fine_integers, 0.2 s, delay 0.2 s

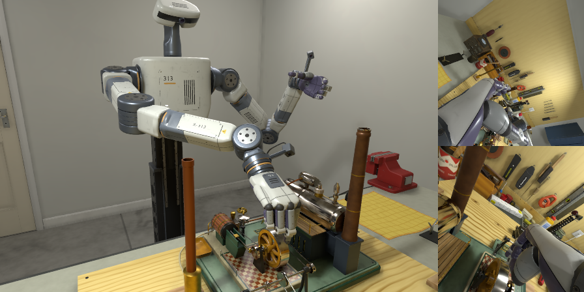R 781 3 128, 19 -1 -98, 98 -3 19, 0, tips 21 44 81, 17 47 124, 6 44 74, -10 40 67, -22 39 60. L 471 319 437, 45 -89 11, -88 -42 24, 96, tips 15 12 123, 21 -106 124, 4 -106 125, -13 -107 122, -28 -104 102. Camera 1179 -344 462, -87 42 -26, 44 90 0
78118,280,12806,21479,20900,1936,0,2131,4361,8067,1728,4725,12434,595,4353,7449,-1026,4004,6651,-2234,3869,6001,47102,31904,43652,14886,-6754,14325,9600,1501,1196,12309,2112,-10563,12425,398,-10617,12531,-1257,-10692,12153,-2815,-10436,10223

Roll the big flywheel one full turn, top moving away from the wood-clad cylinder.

76373,229,18597,20132,21166,3272,0,2127,4372,8073,1667,4786,12447,588,4299,7468,-1028,4005,6643,-2176,3828,6071,47092,31910,43643,14881,-6749,14323,9600,1501,1196,12309,2112,-10563,12425,398,-10616,12531,-1257,-10692,12153,-2816,-10436,10223
